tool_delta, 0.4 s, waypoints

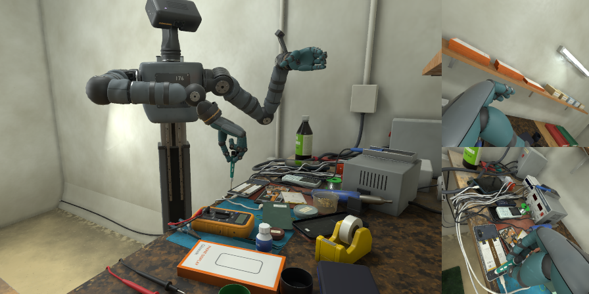R 33 222 846, 2 100 6, 99 -3 13, 2, tips 14 37 124, 24 55 126, 6 53 125, -10 41 60, -22 40 55. L 249 -70 923, -39 24 -89, -87 23 44, 96, tips 15 12 123, 21 -106 124, 4 -106 125, -13 -107 122, -28 -104 102. Camera 342, 0 22 98, 100 1 0

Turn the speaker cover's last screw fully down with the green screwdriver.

R499499501496499561498t500506498i499496499m501498499r499500499l500501499 L500500500500500500500
